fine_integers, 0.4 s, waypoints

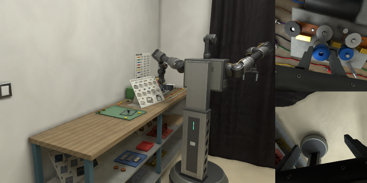R 569 -273 256, 0 0 -100, 0 -100 0, 110. L 379 667 80, 0 0 -100, 98 21 0, 39. Base. Camera -1966 -738 612, 78 59 -20, 60 -80 0
56871,-27291,25598,31408,2,-17,11000,37917,66682,8001,-19693,-24474,37,3895,0,0,0

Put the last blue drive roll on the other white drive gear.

56817,-27356,25610,31415,4,-14,11000,37799,66646,7261,-19690,-24489,-4,2915,7,0,2
